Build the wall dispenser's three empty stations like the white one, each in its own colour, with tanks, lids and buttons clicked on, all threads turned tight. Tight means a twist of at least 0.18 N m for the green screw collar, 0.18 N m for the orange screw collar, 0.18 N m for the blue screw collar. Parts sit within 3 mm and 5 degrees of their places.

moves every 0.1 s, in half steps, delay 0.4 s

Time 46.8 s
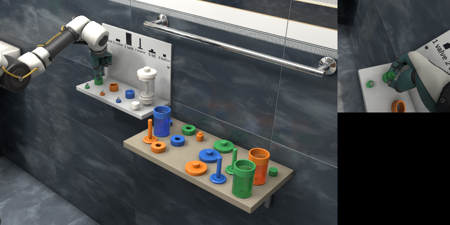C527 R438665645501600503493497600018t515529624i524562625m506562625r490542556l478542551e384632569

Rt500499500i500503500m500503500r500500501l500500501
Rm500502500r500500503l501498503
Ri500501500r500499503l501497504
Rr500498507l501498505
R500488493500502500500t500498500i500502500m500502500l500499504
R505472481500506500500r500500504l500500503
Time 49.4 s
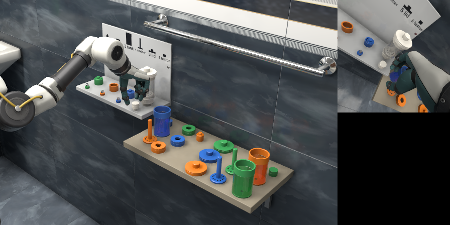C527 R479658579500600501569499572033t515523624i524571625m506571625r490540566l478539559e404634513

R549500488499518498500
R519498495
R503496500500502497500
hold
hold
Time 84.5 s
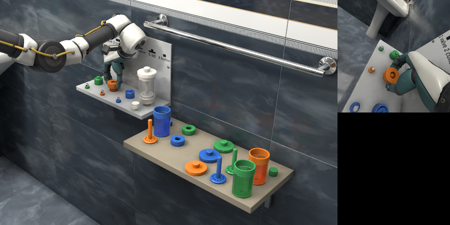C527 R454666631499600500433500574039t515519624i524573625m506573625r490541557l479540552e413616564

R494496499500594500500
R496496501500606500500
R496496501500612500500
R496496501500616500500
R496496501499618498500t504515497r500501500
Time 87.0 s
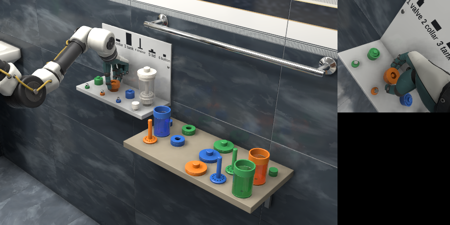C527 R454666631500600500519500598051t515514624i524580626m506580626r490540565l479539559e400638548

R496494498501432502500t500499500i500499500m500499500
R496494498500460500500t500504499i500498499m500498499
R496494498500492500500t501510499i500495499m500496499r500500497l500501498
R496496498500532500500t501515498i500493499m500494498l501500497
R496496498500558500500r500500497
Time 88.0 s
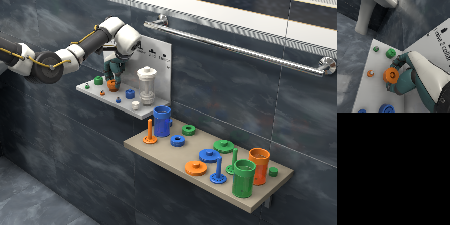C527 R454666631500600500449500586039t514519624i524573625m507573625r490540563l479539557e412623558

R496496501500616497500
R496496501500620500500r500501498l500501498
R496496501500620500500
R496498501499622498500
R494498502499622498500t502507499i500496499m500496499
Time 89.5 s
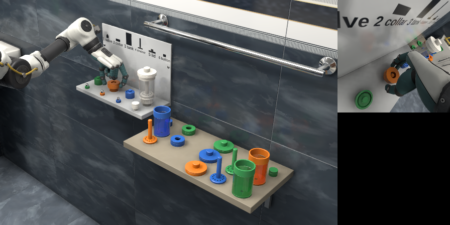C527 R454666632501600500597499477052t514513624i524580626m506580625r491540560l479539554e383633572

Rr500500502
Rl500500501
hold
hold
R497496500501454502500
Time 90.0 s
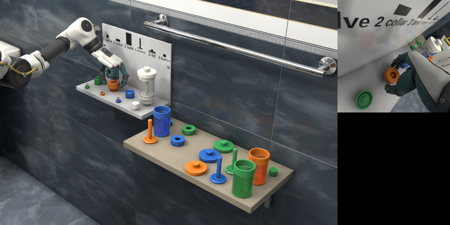C527 R454666632501600500597499477051t515514624i524580626m506581625r490540565l479539559e383632573

R496498498500406503500
R496496495500380500500
R499494496502376499500
R499494498502376499500
R498496501502380499500
R498496501502382499500
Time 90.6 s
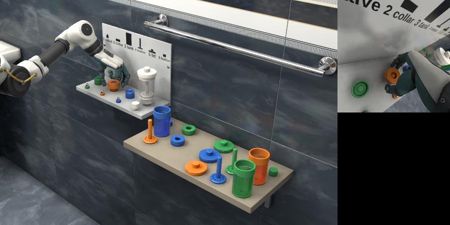C527 R454667632499600500599501516051t515514624i524580626m506580625r490540566l479539560e383637567

R497494500501382502500
R497494500501384502500
R497494500501388502500
R497494500503398500500t500505500i500495500m500495500
R499492498501412502500
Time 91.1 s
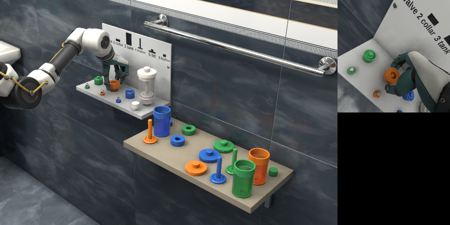C527 R454667631500600499546500589051t515514624i524580626m506580625r490540566l479539560e396640550

R499494498501422502500t500505500i500495500m500495500
R497494500501432502500t500504500i500496500m500495500
R496494498501458502500t500502500i500498500m500499500
R496494498500488500500t500507499i499495499m500498499r500500498l500500498
R498496497499526498500t500514497i499494498m500496498r500500497l501500497
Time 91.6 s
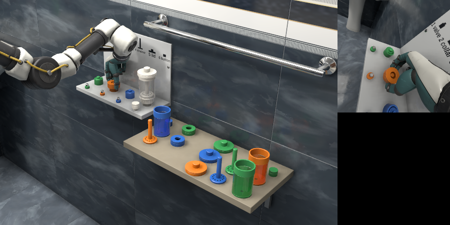C527 R454667631500600500460500592045t515517624i524576626m506577625r490540566l479539560e410626555

R496496498499556498500i499493498
R496494498502572499500t501515497i499491499m500494499r500500497l501501497
R497494500502582499500i499491499r500500497
R497496500500594500500t503514498l500500498
R496496501500606500500r500500497l500500498
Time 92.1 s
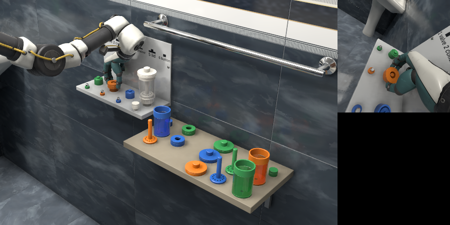C527 R455667631500600500442500582039t515520624i524574625m506574625r490540564l479539557e413618562

R496496501500614500500
R496496501500616500500r500501497l500501498
R496496501500618500500
R496496501499618498500
R496496501499620498500r500501498l500501498
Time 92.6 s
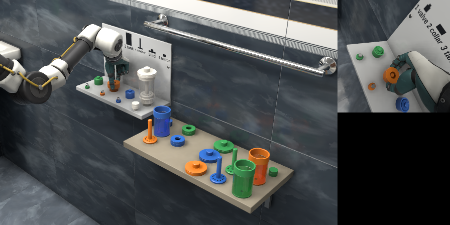C527 R454666631500600500517500599039t514520624i524573626m506573625r490540560l479540554e404635549

R497496502499624498500t502510498i499495499m500496499r500501499l500500499
R497496502497624500500t500502500i500499500m500499500r500500501l500500501
R497496502497610500500t500499500i500502500m500502500r500499501
R496494501499570498500t501497500i500504500m500504500l500500501
R496496501499514498500t501494500i500506500m500506500r500500501l500500501
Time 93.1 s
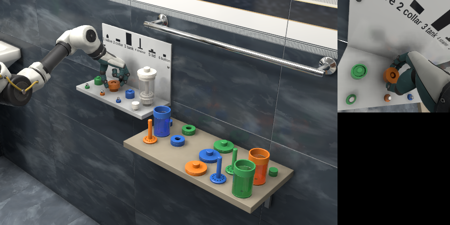C527 R454667631500600501593500538039t514520624i524573626m506573625r490541557l478541552e386641558

R496498498498448501500t502495500m500506500r500499504l501498503
R496498495498402501500t501497500m500503500l501499504
R498496494500382500500r500498503l500500503
R499496498500378500500r500500502l500500503
R498496501500378500500r500500502
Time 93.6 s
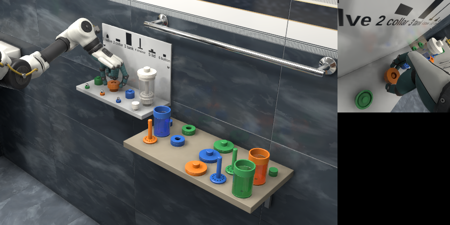C527 R454666632501600501598499480046t514516624i524577626m506577625r490541558l478541553e383633572

R497496500500378500500t500501500r500500502
R497496500501382502500r500500502l500500501
R497496500501384502500l500500501
R499494498501386502500r500501501
R499494498501390502500t500502500i500497500m501498500r500501501
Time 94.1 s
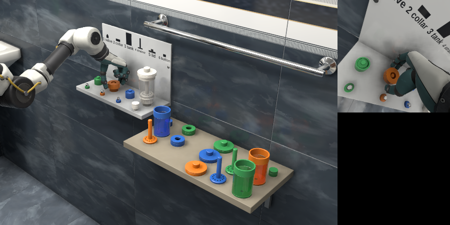C527 R454667631500600499567500574052t515513624i524580626m506580625r491540563l478539558e390641554

R500494500501400502500t500505500i500495500m501495500
R497494500501414502500i500495500
R497494500501424502500t500505500i500494500m500495500
R496494498501438502500t500504500m500496500
R496494498501464502500t500504499i499497499m500499499
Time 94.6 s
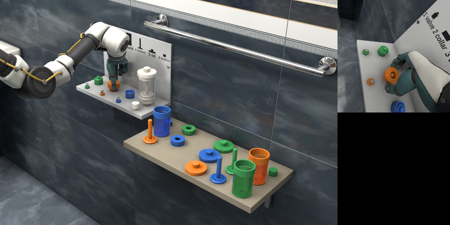C527 R454667631501600499486501599051t515514624i524580626m506580625r491540565l478539559e407632551

R496494498500486500500t500510498i499495499m500497499r499500497l501500498
Rt500515497i499494498m499495498
Rt500514498l501501497
Rt500514498i499492499m500493499r500500497
Rl501500498
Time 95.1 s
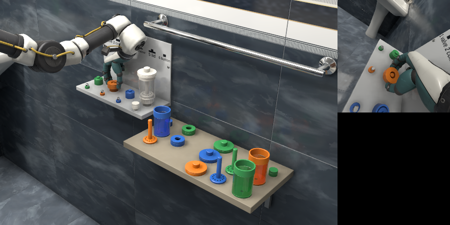C527 R454667631499600500433499575041t516518624i524574625m507574625r491540566l478539559e413616564

Rr500500497l500500498
R494492499r500500497l500500498
hold
Rt500515497m500495498r500501497l500501498
hold
hold
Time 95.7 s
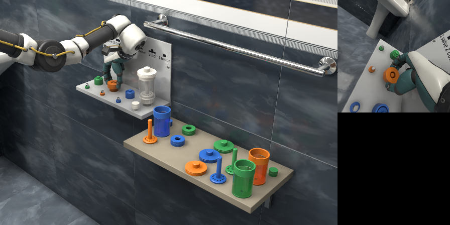C527 R454667631500600500433500574039t515519624i524573626m507573625r490540561l479540555e413616565

R497492500500528500500r500501499l500501498
R497492500500558500500
R496492498502574499500
R494494499502586499500r500501499
R496494501500598500500
R496494501500608500500
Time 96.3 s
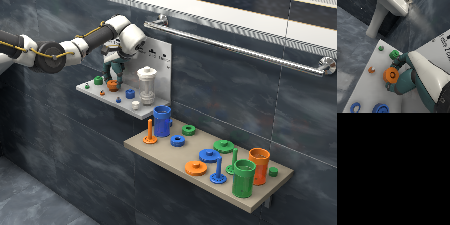C527 R454667631499600499437500578039t515519625i524573626m507573625r490541557l478541552e412618563

R496494501500614500500
R496494501502618499500
R496494501499618498500t504514497
R496494501499618498500
R496494501499622498500
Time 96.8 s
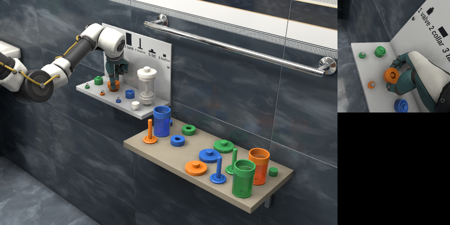C527 R454667631499600500509500600039t513519624i524573626m507574625r490542556l478542551e404635548

R496494501499624498500t502509499i500496499m500496499
R497494502497624500500t500501500i500499500m500499500
R497492502497608500500t499498500i500502500m500502500
R496492501497564500500t500496500i500504500m500504500
R496494498497506500500t500494500i500507500m500505500r500499501l500499501
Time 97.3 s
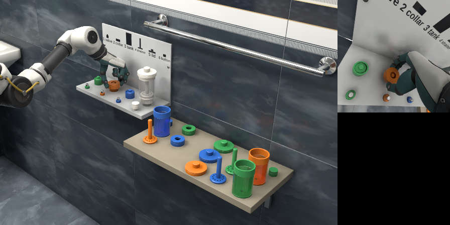C527 R454667631499600501589500546039t514520624i524573626m507574625r490542556l478542551e386641558

R496498495497444500500t501495500m500505500r500497503
R496498495500400500500i500503500m500503500r500498506l501498505
R498498497500380500500t502499500m499500500l501499503
R499496498500376500500t501500500i500499500l501499506
R500496500500378500500m500498500r500500502
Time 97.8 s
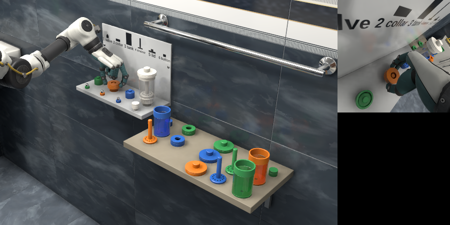C527 R454666632500600501598500481047t513516624i524577626m507579625r490542556l478542551e383633572

R497496500502382499500r500500502l500499504
R497496500502382499500r500500502l500500502
R497496500501382502500r500500502l500500501
R499494498501384502500r500500502
R499494498501386502500t500505500i500495500m500495500r500500502
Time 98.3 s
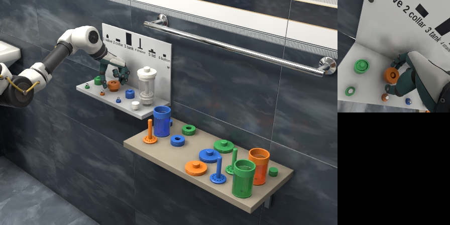C527 R454666631500600499573501568052t515513624i524580626m506580625r490540562l479540557e390641554

R497494500501398502500
R497494500501414502500i500494500m500495500
R499494498501424502500t500504500i500496500m500496500
R497494500501442502500m500499500
Rt501508499i499496499m500497499r500500498l501500498
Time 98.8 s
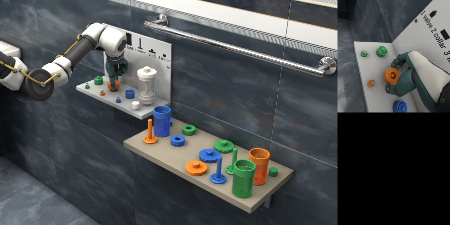C527 R454667631501600500483501599050t515514624i524579626m507579625r490540565l478539559e407631551

R496496498499508498500t501514497i499494498m500495498r500500497
R496496498499544498500t500512498i499495499m500496499l501500497
R496494498500566500500t501513498i499493499m499495499r500500497
R496494498500578500500t501510498i499494499m499496499r500500497l500500498
R494496499500592500500t502511498i499493499m500495499r500500497l500500498
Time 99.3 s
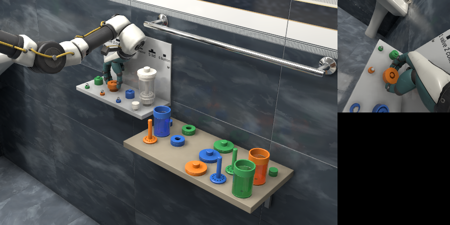C527 R454666632499600501434499575041t515517625i524573626m507573625r490540566l479539559e413616564

R494496499500606500500t503513498m500494499r500500497l500500498
R494496499502614499500t503515498i499492499r500500497l500501498
R496496501502616499500l500501498
R496496501500618500500m500493498r500501498l500501498
R496496501499620498500l500501498
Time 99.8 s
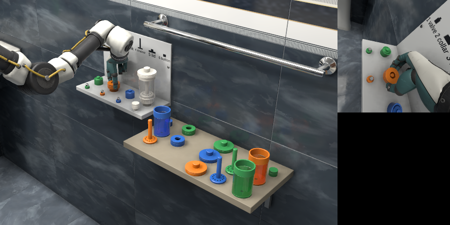C527 R454666631500600499482500598039t514519624i524573625m506573625r490540561l479540555e408631551

R496496501499620498500
R494496502497624500500t503511498i500493498m500494498r500501499
R494496502497624500500t501504500i500497500m500498500r499500500
R494496502497618500500t500499500i500501500m500501500r500500501l500499501
R496494501498582497500t500497500i499503500m500503500r500499501
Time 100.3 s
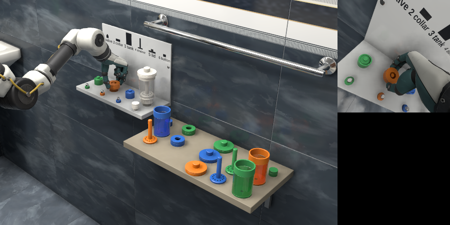C527 R454666631499600501565500576039t513520624i523573626m506573625r491540558l479541552e390641553

Rt500495500i499505500m500504500
Rt501494500i500507500m500505500r500500502l500500502
R498496497500502500500t501496500i500504500m500505500r500500502l500500503
R497496500t502499500m500502500r500501505l500499503
Rr500500504l501498503
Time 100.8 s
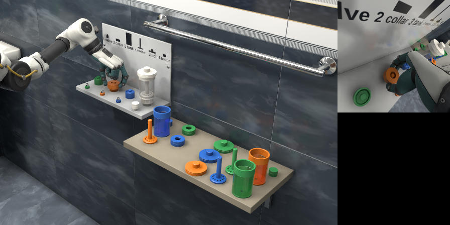C527 R454666632500600501598500481042t513518624i524575626m506576626r490541558l478541552e383633572

Ri500499500l501498503
Rm500499500r499500502
Rr499500502l500500502
R499498498r500500502
R500500497r500500502
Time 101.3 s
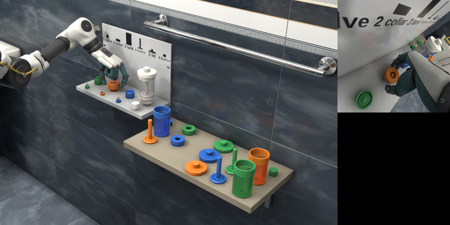C527 R454666632501600500597500477052t515514624i523581626m506581626r491541562l478539556e383632573

Rl500501501
hold
R496496498
hold
R497496500500478500500
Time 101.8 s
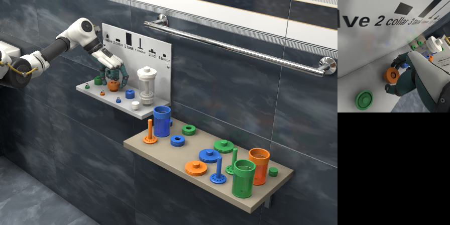C527 R454667632500600500597500477051t515514624i523580626m506580626r490540565l478538559e383632573

R497496500500434500500
R498496497500396500500
R498496497500380500500
R499494498500378500500
R499494498502380499500
R497496500503380500500
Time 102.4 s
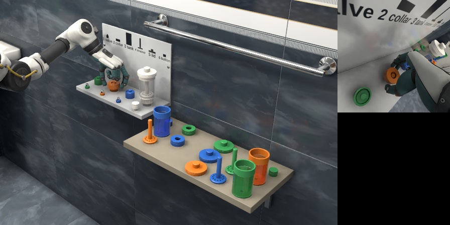C527 R454667632500600500599500487051t515514624i523580626m506580626r490540566l478539559e383635569

R497496500501380502500
R498494501501384502500
R500494500501388502500
R499494498501392502500t500505500i500495500m500495500
R497492500501404502500
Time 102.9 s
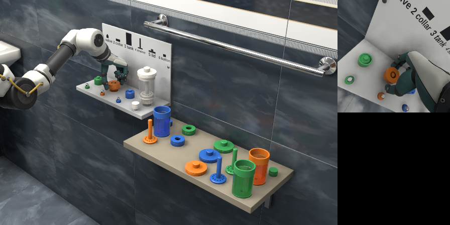C527 R454667631500600499556500583051t515514624i523580626m506580626r490540566l478539559e394641551

R497492500501414502500t500505500i500495500m500495500
R497494500501422502500t500504500i500496500m500496500
R497494500501442502500i500498499m500499499r500500499
Rt500508499i500495499m500497499r500500497l501500498
R496496498500510500500t501514497i500493498m500495498
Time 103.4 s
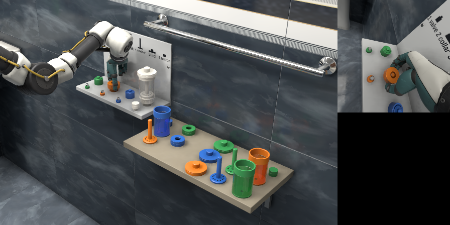C527 R454667631500600499475501597047t515516624i523578626m506578626r490540566l478539559e409628554

R496496498499544498500r500500497l501501497
R495496496502564499500t501515497i499491498m500493498r500500497
R496494498502578499500i499491499l501500498
R496496498500594500500t503514498r500500497l500500498
R494496499500606500500l500500498
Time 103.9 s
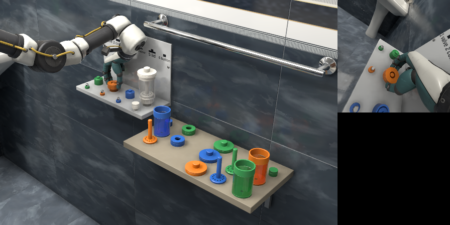C527 R455667632499600500436500577039t515519624i524574625m506573625r490540564l479539558e413617563

R494496499500612500500
R494496499500616500500t504514497r500501497l500501498
R496496501500620500500
R496496501499622498500
R496496501499622498500t505514497r500501498l500501498
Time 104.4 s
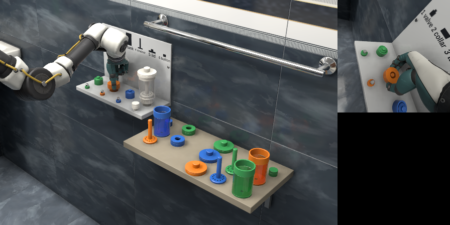C527 R454667631500600500501500600038t513520624i524574625m506573625r490540560l479540555e405634549

R496496501498618497500
R496494501498578497500t510514498
Rt513514498m499492498r499501499
R496494501499510498500
hold
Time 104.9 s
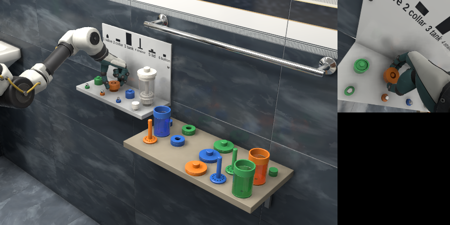C527 R454667631499600501585501553038t510520624i525573626m507573625r490541557l478541552e387641557

R497494500500502500500
hold
hold
hold
R497496500500518500500t508525494i497487497m500486496r500500501l501500501
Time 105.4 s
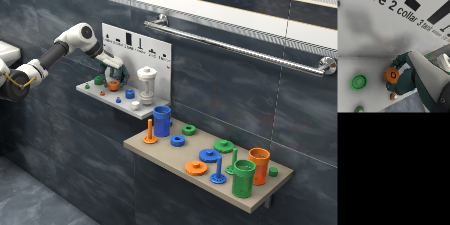C527 R454667631500600500598500521038t514520624i525573626m506574625r490542556l478542551e383639563

R497496500500534500500t509538486i496480494m500480493
R497496500500544500500t510541484i496478493m500479492
R496494498499544498500m499478492r500501499
R498494497499544498500t513540484l500500499
R498494497500542500500t514538485i496480494m499479492
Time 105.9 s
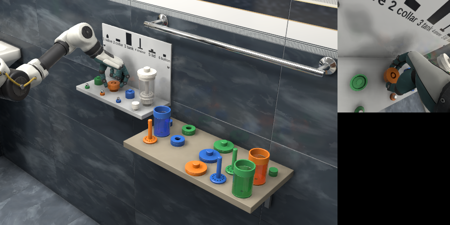C527 R454667632500600500598500518038t514520624i525572626m506574625r490542556l478542551e383639564

R498494497500530500500t515532489i496483495m500483494
Rt517526493i496487497m500486496
Rt517520495i495490498m499488497
Rt515515497i496492498m498490497
Rt512512498i497493499m498492498
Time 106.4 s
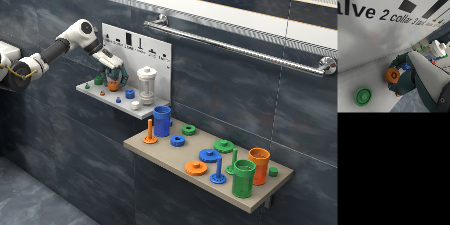C527 R454667632500600500599500484036t509522624i526571625m506574625r490543556l478542551e383634571

R497496500500502500500t505506499i499496499m500496499
R497496500500498500500t498501500i501499500m501501500
R497496500500496500500t498499500i501501500m501503500
Rt499497500i501504500m501505500
R497496500t502489500i500510500m500511500r500499502l500499501
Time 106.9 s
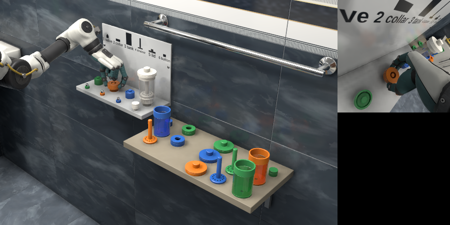C527 R454667631500600500598500479038t512520624i524573626m506573625r490543556l478542551e383633572

Rt504491500i499509500m500508500r500497503l501498505
Rt504495500i499504500m499502500r500498506l500499503
Rt503500500r500499504l501498506
R499484496m500498500
R499462488500498500500r500500502
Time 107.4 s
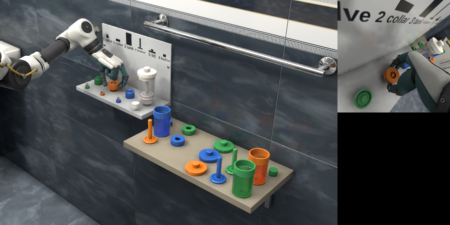C527 R454667631500600500598500481047t510516624i525578626m507579625r490543556l478542551e383633572

R503448468500492500500r500500502l500500502
R508452436500486500500r500500502
R514464406500480500500r500500502
R518474388500478500500r500500502
R517480381500476500500r500500502l501500501
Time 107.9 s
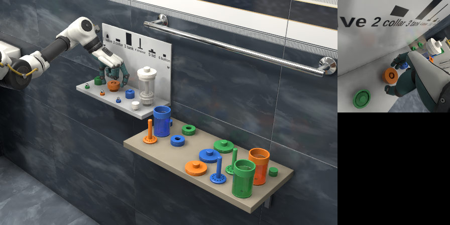C527 R454664631500600500598500481056t515511624i524582626m506582625r490541562l479539558e383633572

R517482381500474500500
R524482386500474500500
R535484400500474500500
R547488413499472498500
R558492431500472500500
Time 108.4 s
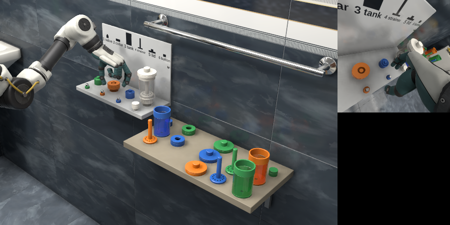C527 R458657611500600500600500495055t515511624i524582626m507582625r490540565l478539559e390643551

R563494441500472500500
R575498447500472500500
R587502449500468500500
R599508452501466502500
R606510457501466502500
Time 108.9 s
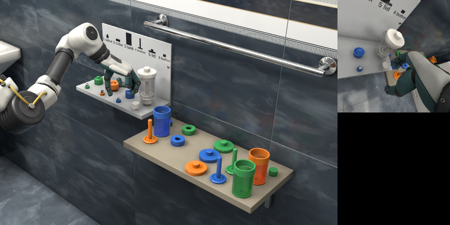C527 R468654585501600500598499521055t515511624i524582626m507582625r490541566l479539560e410634511

R610512459502468499500
R609512462500468497500
R596512464500470497500
R578512470502476499500
R553508480502482499500
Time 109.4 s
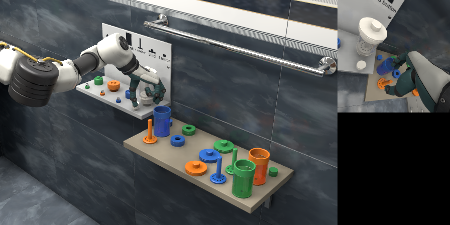C527 R490656572499600500588501547055t515511624i524582626m507582625r490541566l479539560e428602490

R524504492
hold
hold
R496496498
hold
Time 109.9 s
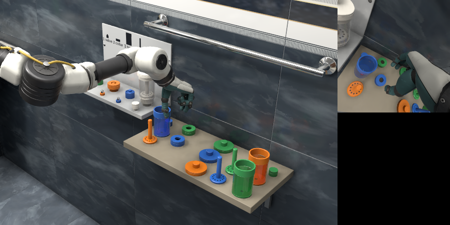C527 R511659564500600501577500564055t515511624i524582626m507582625r490541566l479539560e429607500

R497506500
R497528500
R496552501
R496572498497500500500
R497580500
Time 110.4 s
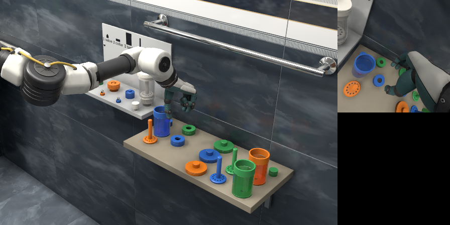C527 R513660564500600501575499566055t515511624i524582626m507582625r490541566l479539560e429608501

R497580500
R496566501
R494542499
R496520498
R499504498
